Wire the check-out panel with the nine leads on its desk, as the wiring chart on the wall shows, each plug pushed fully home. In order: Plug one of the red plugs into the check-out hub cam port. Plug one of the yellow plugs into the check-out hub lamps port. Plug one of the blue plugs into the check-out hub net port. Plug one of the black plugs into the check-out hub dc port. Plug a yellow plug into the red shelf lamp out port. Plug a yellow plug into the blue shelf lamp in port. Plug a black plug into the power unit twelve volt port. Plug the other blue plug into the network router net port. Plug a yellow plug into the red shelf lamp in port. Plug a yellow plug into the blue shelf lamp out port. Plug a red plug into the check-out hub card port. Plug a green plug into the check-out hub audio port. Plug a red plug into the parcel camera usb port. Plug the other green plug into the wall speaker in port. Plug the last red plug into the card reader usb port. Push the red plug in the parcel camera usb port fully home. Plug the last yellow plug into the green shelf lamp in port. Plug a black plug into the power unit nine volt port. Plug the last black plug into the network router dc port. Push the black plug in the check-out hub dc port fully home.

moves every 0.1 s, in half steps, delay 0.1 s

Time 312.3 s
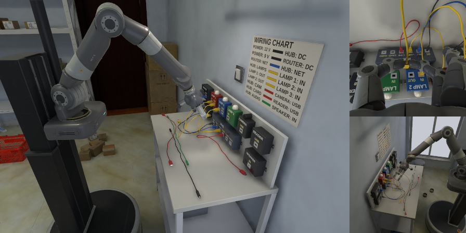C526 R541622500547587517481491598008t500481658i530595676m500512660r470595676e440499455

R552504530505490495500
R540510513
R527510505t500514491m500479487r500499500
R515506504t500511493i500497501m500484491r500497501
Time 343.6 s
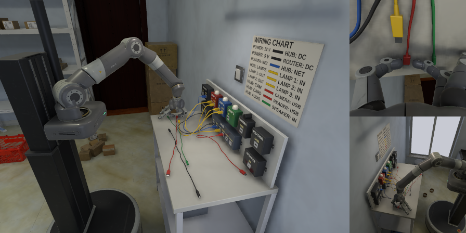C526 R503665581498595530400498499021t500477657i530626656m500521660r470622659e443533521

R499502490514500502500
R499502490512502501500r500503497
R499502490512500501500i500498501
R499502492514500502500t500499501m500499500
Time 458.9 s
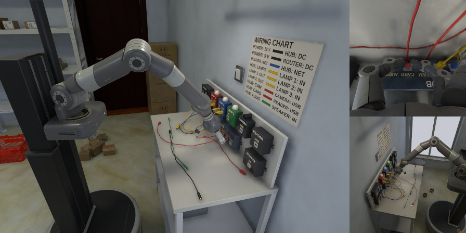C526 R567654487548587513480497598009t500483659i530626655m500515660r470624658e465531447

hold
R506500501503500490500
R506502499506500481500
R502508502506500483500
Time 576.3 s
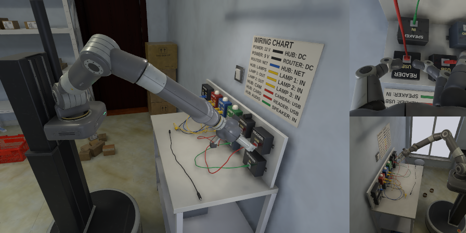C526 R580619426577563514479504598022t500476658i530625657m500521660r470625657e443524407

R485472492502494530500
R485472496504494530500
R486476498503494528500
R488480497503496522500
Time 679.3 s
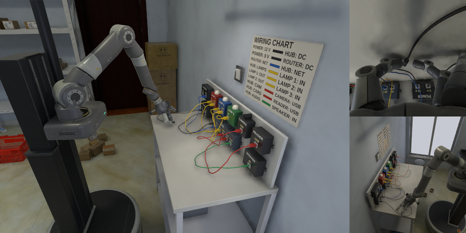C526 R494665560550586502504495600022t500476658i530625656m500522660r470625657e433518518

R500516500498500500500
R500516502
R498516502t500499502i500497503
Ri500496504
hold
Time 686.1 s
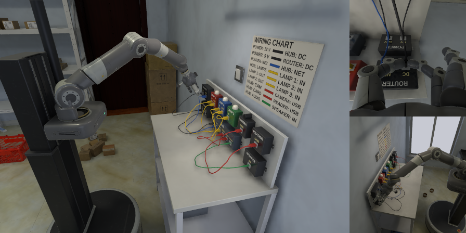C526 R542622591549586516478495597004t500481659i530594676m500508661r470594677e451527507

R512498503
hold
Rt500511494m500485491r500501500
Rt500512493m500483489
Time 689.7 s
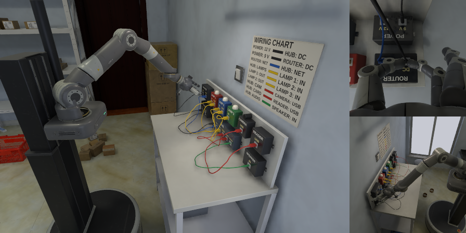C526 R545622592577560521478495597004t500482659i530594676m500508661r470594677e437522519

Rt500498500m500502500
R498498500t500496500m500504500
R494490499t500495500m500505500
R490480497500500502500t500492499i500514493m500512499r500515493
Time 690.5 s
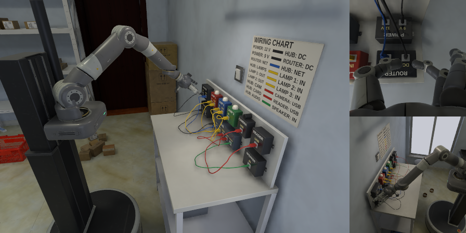C526 R542617591574564521477494597023t500474658i530611667m500521660r470609669e436518516

R485474492493494529500i500510492r500511491
R485476492493494529500
R487480495495494525500
R490484497496496519500
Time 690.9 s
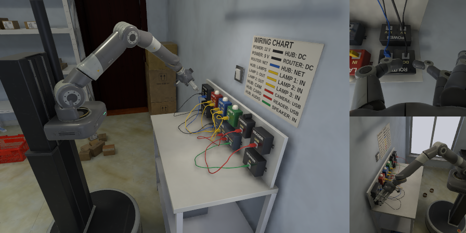C526 R538612589560578520474494597023t500476658i530623658m500522660r470623658e443515505

R494490497497498512500r500501499
R496494498499498508500
R498498498501500506500
R500498498500500504500
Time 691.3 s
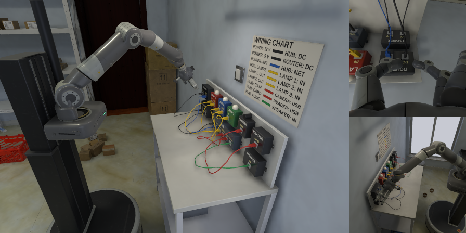C526 R536610589551584520472494596022t500476658i530624657m500522660r470624657e446516501

hold
hold
hold
R496498486498502500500
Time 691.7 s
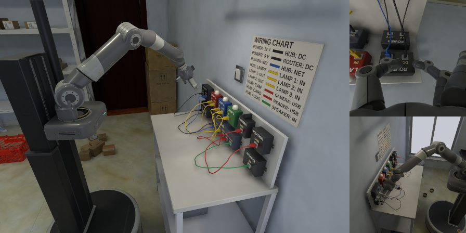C526 R536610589550584520473493596022t500476658i530624657m500522660r470625657e446517501

R494498468498504498500
R495496444498506498500
R497496426498508498500
R507498408498506498500
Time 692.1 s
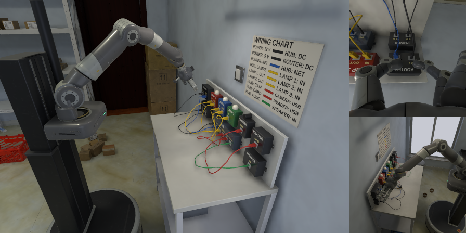C526 R535609580551584517476495597022t500476658i530624657m500522660r470625657e444512498

R514500402498502498500
R520502397500502496500
R524504396502502496500
R526506400502500496500
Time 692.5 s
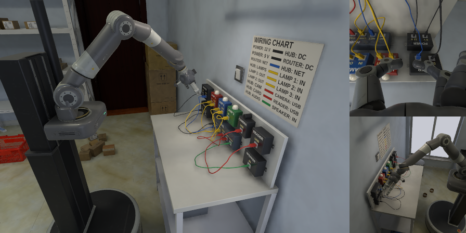C526 R539609558554583516478496597022t500476658i530624657m500522660r470625657e441504488

R531508406500500496500
R535512423500500496500
R533514444502500496500
R526512463
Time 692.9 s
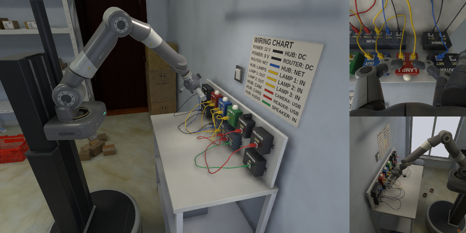C526 R546611540557581517477496597022t500476658i530624657m500522660r470625657e440501479

R517508476500500498500
R509504489
R505502493500502498500
hold
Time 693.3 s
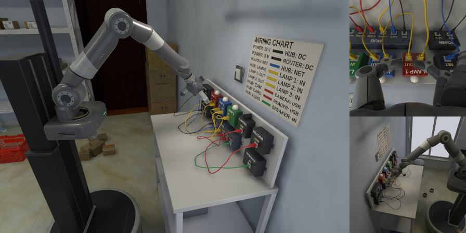C526 R549613535558580517478496597022t500476658i530624657m500522660r470625657e442502476

hold
hold
hold
R489506495500498500500
R479514491500498498500
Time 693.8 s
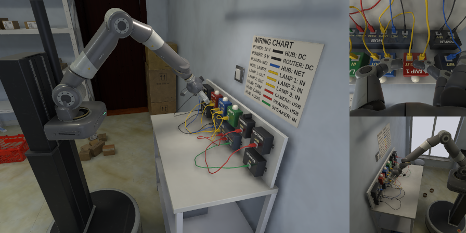C526 R549613535558579517478496597022t500476658i530624657m500522660r470625657e442502477

R470528488502498496500
R470538488502498496500
R481536490e485498540
R491526495500500498500e494504531
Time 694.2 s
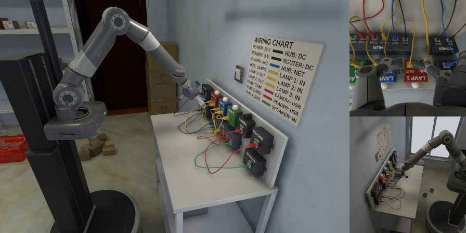C526 R543620532560578518476496597022t500476658i530624657m500522660r470625657e438500482

R498520496500500498500e494506533
R498520498500500498500e492508535
R494524497e509510505
R496524497e530510462
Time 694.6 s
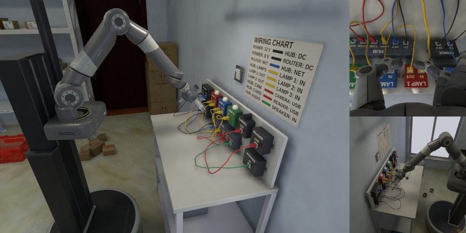C526 R542625532561577518476496597022t500476658i530624657m500522660r470625657e436501490

R503526496502500496500e544518444
R508536499501500494500e550528448
R507544505501500494500
R512544503503500494500
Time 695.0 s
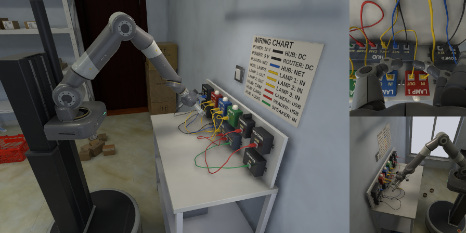C526 R543632531563576518476496597022t500476658i530624657m500522660r470625657e444505481

R514544502503500494500
R517542504503500494500
R517538506501500494500
R514528502501500494500
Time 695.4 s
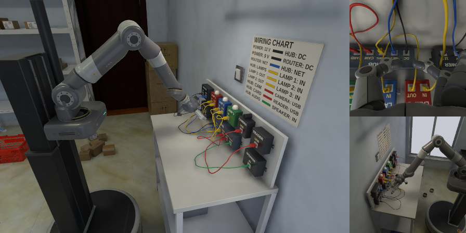C526 R546642532566572519477496597022t500476658i530624657m500522660r470625657e454514476

R508518503
R504510500
R504504500500500498500
hold
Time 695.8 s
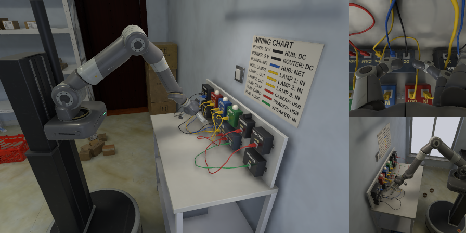C526 R548645532568571520476496597022t500476658i530624657m500522660r470625657e458519475

hold
hold
R508508503500500496500m500499500
R519516506499502490500t500503499i500499501m500495498r500498502
R529526511498506484500t500503500i500501500m500496500r500501500
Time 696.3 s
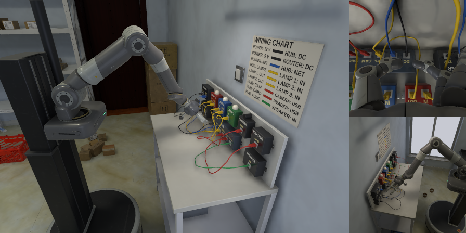C526 R549646533569570519476496597022t500476658i530624657m500522660r470625657e459520475

R534528512498506482500t500503499i500499501m500495498r500499501
R527528509496504486500t500507497i500495504m500490495r500495504
R519526504t500500499i500499500m500499500r500499500
R512522503500502496500t500502499i500500499m500496499r500500499
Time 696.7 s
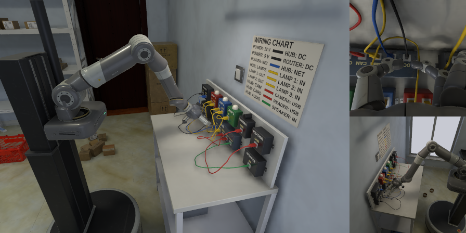C526 R556652535577562515480501598012t500480657i530621660m500515658r470622660e464530479

R508520501t500498502i500507494m500506504r500506495
R502516502m500506503r500507494
R502508502m500507504r500508493
Rt500499501m500504501r500507493
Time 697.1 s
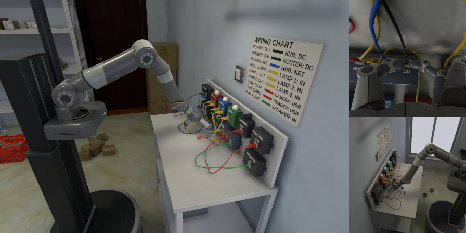C526 R557656535578561514481501598013t500481657i530622660m500517660r470622660e466534480

Rt500499501m500500499r500504495
Rr500503496
Rt500499501m500498499r500503496
Rr500504495
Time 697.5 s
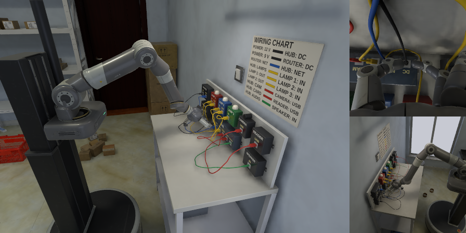C526 R557656535578561514481502598016t500480658i530625657m500519660r470624657e466534480

Rt500505500m500495500r500502498
Rr500501499
Rm500495500
Rt500498500m500495500
Rm500495500
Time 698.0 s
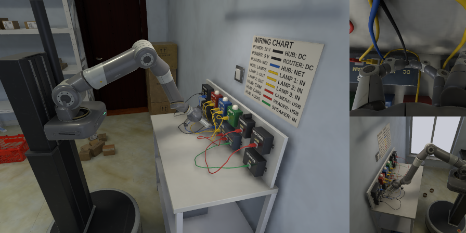C526 R558656535578561514481501598007t500484658i530625657m500514660r470622659e466534480

Rm500495500
Rm500499500
Rt500504499i500498501m500495497r500501499
Rt500505499i500497503m500494497r500499500
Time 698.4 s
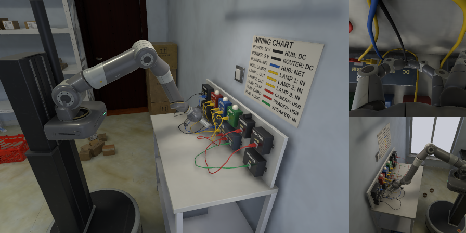C526 R558656535578561515481501598005t500482657i530625657m500510660r470622659e466534480

Rt500506498i500496503m500494496r500498501
Ri500493506m500492496r500499501
Rt500506497m500491495r500501499
Rt500507497i500494505m500490495r500502499
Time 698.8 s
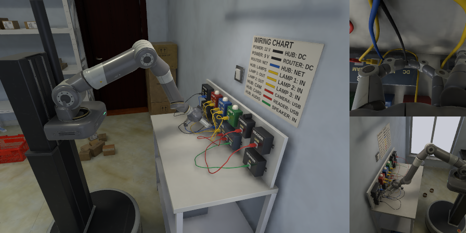C526 R558656535578561514481501598004t500483658i530621660m500510660r470616664e466534480

Rm500489494
R504498500t500508496r500498501
R508498499m500487493
R512496499
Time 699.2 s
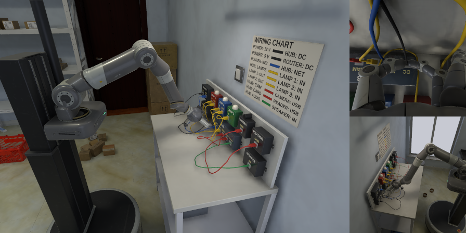C526 R558656535578561515481501598004t500483658i530614666m500511660r470616664e466534480

R516496500t500509495i500499500m500486492r500502498
R518496500
R520496500t500510495i500497502m500485491r500503498
R524498499i500494504m500484491
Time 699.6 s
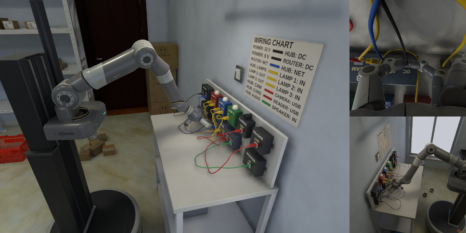C526 R558656535578561515480501598004t500483658i530613666m500511660r470611668e466534480

R526498501t500511494i500493504m500483490
R526498501
R524498501i500496502m500482489r500499501
R518500502t500512494i500497502m500481489
